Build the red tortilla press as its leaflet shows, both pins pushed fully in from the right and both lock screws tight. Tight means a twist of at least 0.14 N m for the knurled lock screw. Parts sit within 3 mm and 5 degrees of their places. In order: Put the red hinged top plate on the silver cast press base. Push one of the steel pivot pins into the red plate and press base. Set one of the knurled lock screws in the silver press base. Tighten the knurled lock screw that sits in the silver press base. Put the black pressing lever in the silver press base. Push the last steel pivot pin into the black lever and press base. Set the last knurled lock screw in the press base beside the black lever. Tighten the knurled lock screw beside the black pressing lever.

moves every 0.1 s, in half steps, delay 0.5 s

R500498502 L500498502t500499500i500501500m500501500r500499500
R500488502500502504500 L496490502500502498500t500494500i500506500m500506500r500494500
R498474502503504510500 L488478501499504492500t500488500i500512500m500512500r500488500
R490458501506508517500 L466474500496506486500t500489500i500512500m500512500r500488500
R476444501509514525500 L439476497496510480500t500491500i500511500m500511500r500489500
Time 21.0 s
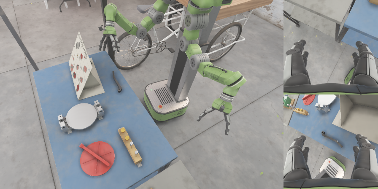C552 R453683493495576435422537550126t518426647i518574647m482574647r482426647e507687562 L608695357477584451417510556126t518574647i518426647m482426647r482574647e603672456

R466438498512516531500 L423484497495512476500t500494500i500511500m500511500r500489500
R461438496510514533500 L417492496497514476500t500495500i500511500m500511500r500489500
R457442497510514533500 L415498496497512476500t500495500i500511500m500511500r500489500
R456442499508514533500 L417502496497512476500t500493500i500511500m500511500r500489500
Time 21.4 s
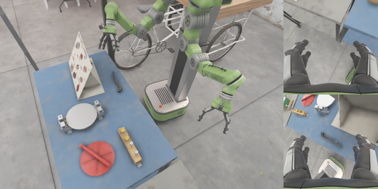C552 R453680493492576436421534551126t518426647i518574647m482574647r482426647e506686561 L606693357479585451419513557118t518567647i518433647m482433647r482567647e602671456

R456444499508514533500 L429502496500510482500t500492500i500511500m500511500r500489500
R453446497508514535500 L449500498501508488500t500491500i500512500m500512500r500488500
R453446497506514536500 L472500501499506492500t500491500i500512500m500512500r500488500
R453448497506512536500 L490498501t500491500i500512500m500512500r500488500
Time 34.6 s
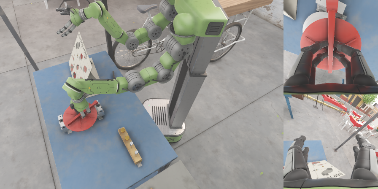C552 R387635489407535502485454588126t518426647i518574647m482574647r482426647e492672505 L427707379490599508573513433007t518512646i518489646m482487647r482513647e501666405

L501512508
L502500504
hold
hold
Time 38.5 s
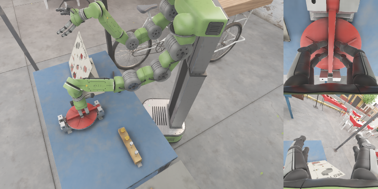C552 R387634489407535502485454588126t518426647i518574647m482574647r482426647e492672505 L422725389498600499550500414025t518522646i518480646m482480646r482520646e498673412

L504488502
L504478502
L504464504
L502454504e492482497
L502446502e492480497
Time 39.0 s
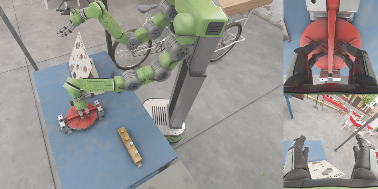C552 R387635489407535502485454588126t518426647i518574647m482574647r482426647e492672505 L422725389498600499550500414037t518526647i518473647m482474647r482527647e498673412

L502442500498498504500t500498500i500502500m500501500r500498500e494484499
L505440493493492513500t500496499i500506499m500506499r500494499
L507442487490486521500t500499500i500502500m500501500r500498500
L506444479489482525500
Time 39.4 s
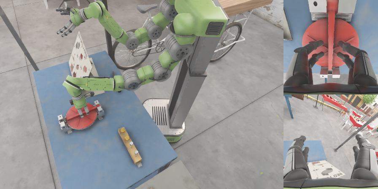C552 R387634489406535502485454588126t518426647i518574647m482574647r482426647e492672505 L423721389498600499550500414037t518526647i518473647m482474647r482526647e498671412

L505452475491482527500
L505458475491484527500r500501500
L505462473491484527500
L505466473491484529500
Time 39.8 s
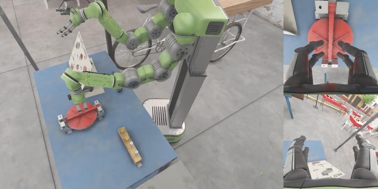C552 R387635489407535502485454588126t518426647i518574647m482574647r482426647e492671505 L423709388493600496553501415033t518524647i518475646m482475647r482524646e498669412

L503468475493486527500
L504474481494488521500
L505480487496492515500
L503490494499496508500
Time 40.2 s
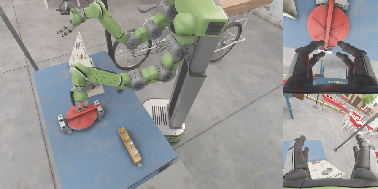C552 R387634489406535502485454588126t518426647i518574647m482574647r482426647e492671505 L423699383474596487563507422032t518525647i518476646m482476647r482524646e505673413

hold
hold
hold
hold
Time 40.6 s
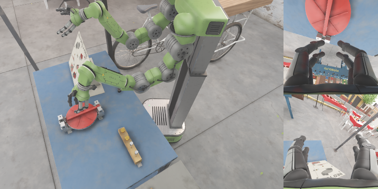C552 R387634489406535502485454588126t518426647i518574647m482574647r482426647e492671505 L423692377458588479569515429032t518525647i518476646m482476647r482524646e510678413

B500499506
B501496516
B502493528
B503490538
B504487548
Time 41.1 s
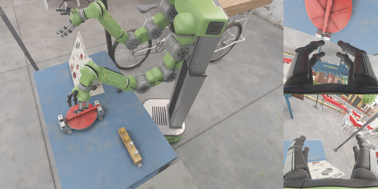C552 R387634489407535502485454588126t518426647i518574647m482574647r482426647e492671505 L423691376455587478569518430032t518525647i518476646m482476647r482524646e511679412

B505485557
B505484564
B506483570
B507481574
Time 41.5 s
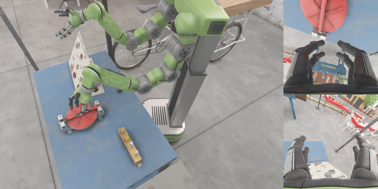C552 R387634484406535499482454587126t518426647i518574647m482574647r482426647e491671502 L426691372456587476572518432032t518525647i518476646m482475647r482524646e514679411

B507481576
L500498504498500500500 B506481577
B506481576
B506481573
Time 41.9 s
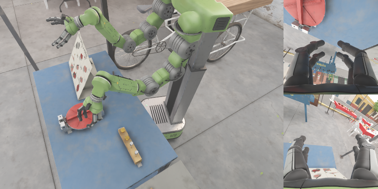C552 R386635456408535482467454582126t518426647i518574647m482574647r482426647e486671494 L445691354461587469583518446032t518525647i518476646m482475647r482524646e524679408

B506482569
B505484563
L500498502 B505486555
B504489546
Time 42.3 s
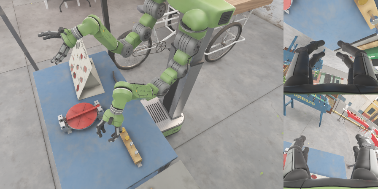C552 R392635426414535464451454574126t518426647i518574647m482574647r482426647e481671481 L470691337468587461592518464032t518525647i518476646m482475647r482524646e538679406

B503491536
B502494525
B501496514
hold
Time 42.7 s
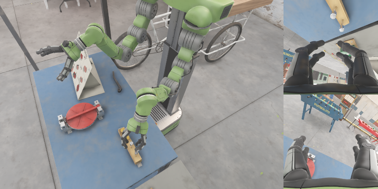C552 R407634392425535445434454560126t518426647i518574647m482574647r482426647e480671469 L504691325478586454598518487032t518525647i518476646m482475647r482524646e552679408

hold
hold
hold
L493488511496498498500
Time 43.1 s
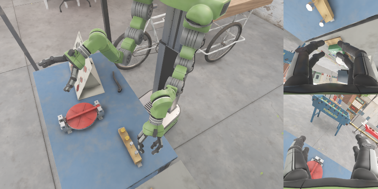C552 R416634377431535436428454552126t518426647i518574647m482574647r482426647e480671462 L521691321484586452598517498032t518525647i518476646m482475647r482524646e559679409

L484480520491494495500
L470486538485490492500
L458500551483488490500
L450512558483488490500
